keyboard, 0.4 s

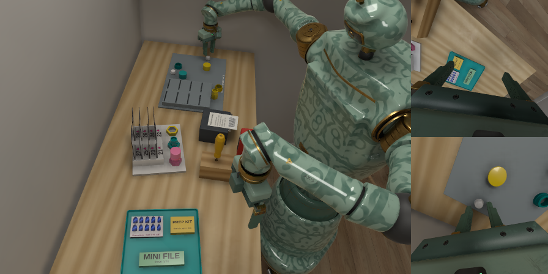R 87 893 1417, 2 100 -1, -78 2 -62, 33. L 147 678 423, 0 100 0, 30 0 -95, 110. Base. Camera 955, 6 73 68, 100 -8 0

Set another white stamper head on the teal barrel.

R> d1 w2
